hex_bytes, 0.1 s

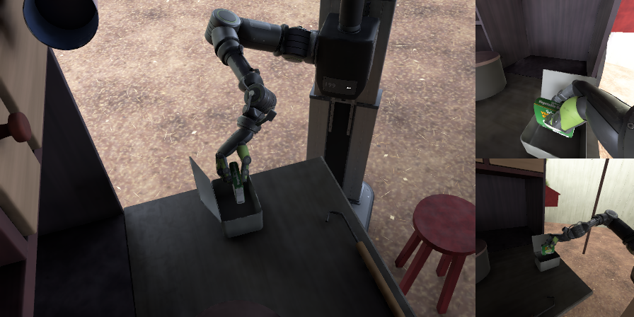R -64 832 720, 16 76 -63, -97 0 -24, 19, tips 16 32 113, 24 68 113, 6 67 114, -11 66 111, -28 65 100. Camera 1877, -5 72 69, 100 7 0

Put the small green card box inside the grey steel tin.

7FF80480680874280BF16800800800800800800800800800800800800800800800
